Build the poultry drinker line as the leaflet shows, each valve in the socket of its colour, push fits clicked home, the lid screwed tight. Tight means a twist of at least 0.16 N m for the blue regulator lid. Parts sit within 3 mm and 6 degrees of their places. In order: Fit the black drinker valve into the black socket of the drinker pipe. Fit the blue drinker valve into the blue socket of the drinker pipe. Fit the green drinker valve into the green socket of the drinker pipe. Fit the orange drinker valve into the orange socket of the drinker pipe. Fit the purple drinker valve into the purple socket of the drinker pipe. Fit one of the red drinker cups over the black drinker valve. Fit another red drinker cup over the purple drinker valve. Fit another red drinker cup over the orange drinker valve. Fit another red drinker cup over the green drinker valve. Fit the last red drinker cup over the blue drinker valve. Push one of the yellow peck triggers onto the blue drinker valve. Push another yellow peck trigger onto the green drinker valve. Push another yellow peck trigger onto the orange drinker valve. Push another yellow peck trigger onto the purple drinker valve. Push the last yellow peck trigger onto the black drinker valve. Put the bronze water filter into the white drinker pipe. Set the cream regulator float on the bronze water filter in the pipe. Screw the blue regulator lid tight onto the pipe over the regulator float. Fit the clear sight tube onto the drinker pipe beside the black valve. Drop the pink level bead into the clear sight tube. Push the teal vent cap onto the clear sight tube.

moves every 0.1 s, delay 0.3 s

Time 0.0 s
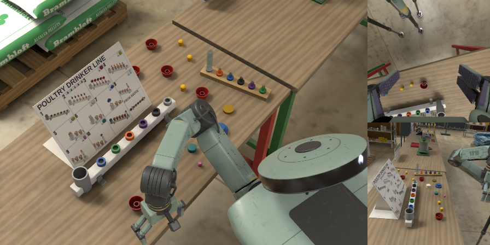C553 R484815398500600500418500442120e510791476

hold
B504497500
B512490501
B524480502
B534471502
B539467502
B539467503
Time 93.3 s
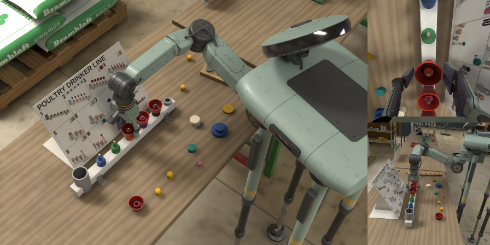C553 R449858515500600500422500563067e513800577

R500489500
R501479501500500500509
R504477508500502500500
R510481517500506500500
R521488528500509500500e527497521
R531494537500511500500e533511531
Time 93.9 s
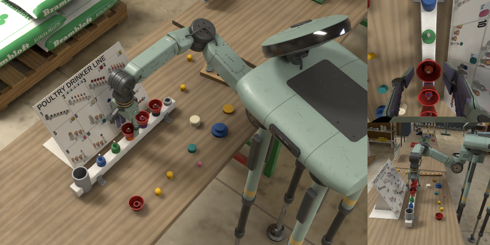C553 R449853515500600500422500563067e514798577

R538498540500513500500e540513533
R540500538500514499500
R542501535500513499500
R543502534500513499500
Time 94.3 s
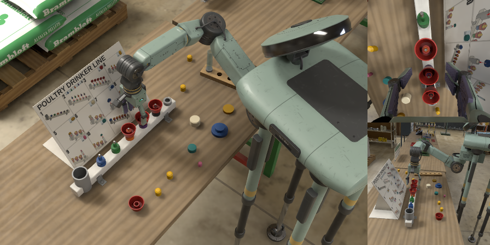C553 R457847526499600500430499572076e525797586

R544503534500513499500
R543503535500513499500
R542504536500513499500
R541505537500514499500e559503505
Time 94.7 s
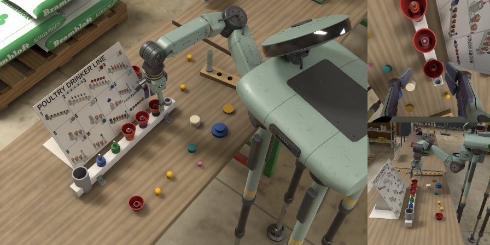C553 R475848542499600500446500584076e546799597

R538506540500513499500e558502500
R533506543500513499500e552506498
R523508545500513499500
R510509546500512499500
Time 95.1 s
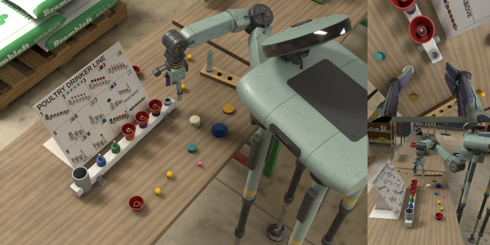C553 R493849558499600500464500593076e571801602

R492510545500512500500
R477511541501512500500
R464511536501513500500
R455510531501513500500
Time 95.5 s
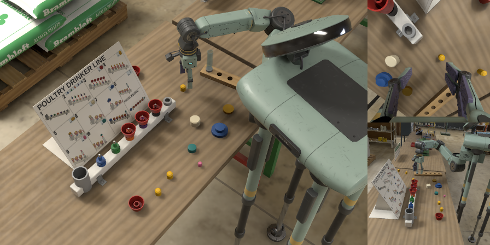C553 R503852577500600499483501598076e589805601

R450509526501513500500
R449508522501513500500
R447508519501513501500
R446509517501513501500
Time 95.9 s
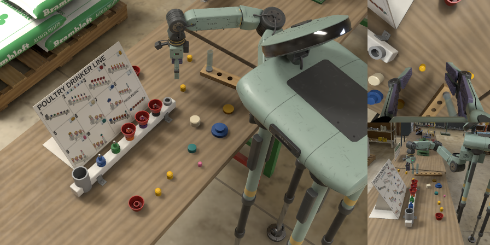C553 R489857593500600499502501600076e578806603

R446510514501513501500
R448511513501513501500
R453512510501511501500
R463513507501509501500
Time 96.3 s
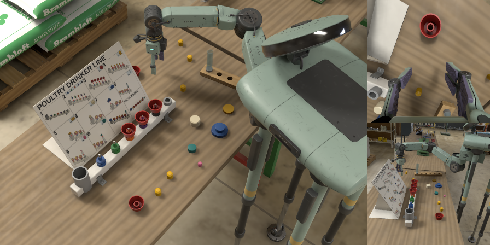C553 R467861602500600499521501598076e557807602

R476512504502506501500
R488512501502503501500
hold
R498503499500500500500
